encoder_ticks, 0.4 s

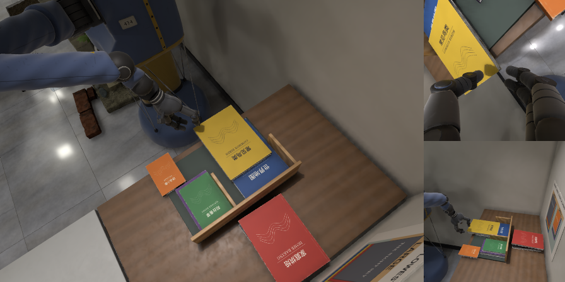R joints 127 39 -125 136 -45 -8 -44, 627 -74 90, 33 32 -89, -63 -63 -46, 45, tips 0 -34 177, 15 33 178, -15 33 178. Torso joints 531. Base. Camera 1159 -203 992, -41 16 -90, 55 83 -10
3492,2494,624,3594,1538,1962,1551,45,0,-34,177,15,33,178,-15,33,178,531,0,0,2048

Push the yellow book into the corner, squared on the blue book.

3459,2455,627,3540,1553,1957,1539,45,0,-34,176,15,33,178,-15,34,178,532,0,0,2048
